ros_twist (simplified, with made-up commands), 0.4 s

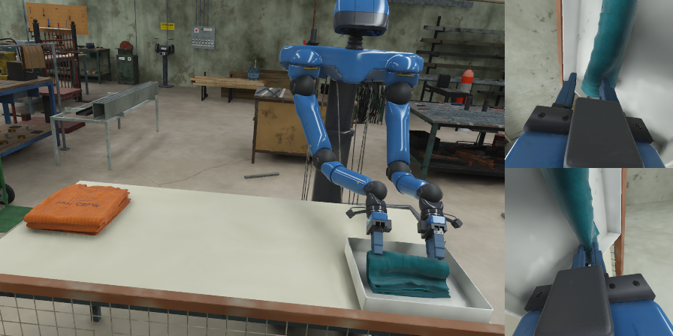R 743 37 86, 77 -6 -64, 64 -4 77, 12. L 763 215 100, 76 -5 -64, -64 4 -77, 46. Base. Camera 1818 -335 736, -94 -4 -35, -7 100 6

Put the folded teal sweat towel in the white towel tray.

right_twist: {linear: {x: 0.000, y: 0.000, z: 0.000}, angular: {x: 0.00, y: 0.00, z: 0.00}}
right_gripper: {position: 0.009}
left_twist: {linear: {x: -0.027, y: 0.008, z: 0.049}, angular: {x: -0.22, y: 0.15, z: -0.03}}
left_gripper: {position: 0.055}
cmd_vel: {linear: {x: 0.000, y: 0.000}, angular: {z: 0.000}}
